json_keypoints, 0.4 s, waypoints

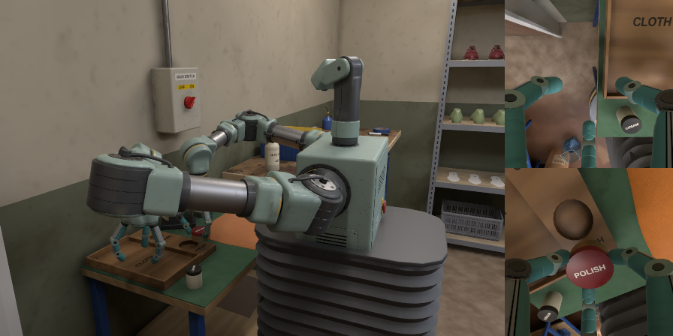R 444 13 85, 0 0 -100, -90 -44 0, 51, tips 0 -33 146, 30 17 146, -29 16 146. L 470 249 119, 14 -1 -99, 44 -89 7, 71, tips 0 44 146, 38 -22 146, -38 -22 146. Base. Camera -142 917 571, 40 -88 -27, -91 -41 -1
{"right": {"points": [444.3, 12.5, 205.0, 475.5, 28.7, 84.9, 412.0, -2.7, 85.1], "thumb": [0.0, -32.8, 146.1], "index": [29.7, 17.3, 146.3], "middle": [-28.8, 16.4, 146.0]}, "left": {"points": [453.2, 250.7, 238.1, 490.3, 208.4, 122.6, 449.8, 290.2, 115.9], "thumb": [0.0, 44.0, 146.5], "index": [38.0, -21.7, 146.1], "middle": [-37.6, -21.6, 146.3]}, "base": [0.0, 0.0, 0.000]}

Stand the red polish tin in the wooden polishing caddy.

{"right": {"points": [492.7, 8.7, 184.4, 518.5, 21.3, 64.4, 467.3, -4.4, 64.4], "thumb": [0.0, -19.6, 141.9], "index": [12.5, 7.4, 139.8], "middle": [-12.9, 7.1, 140.0]}, "left": {"points": [452.8, 250.4, 238.3, 490.0, 208.0, 122.8, 449.3, 290.2, 116.2], "thumb": [0.0, 43.9, 146.0], "index": [38.4, -21.8, 146.1], "middle": [-38.6, -21.7, 146.1]}, "base": [0.1, -0.2, 0.000]}
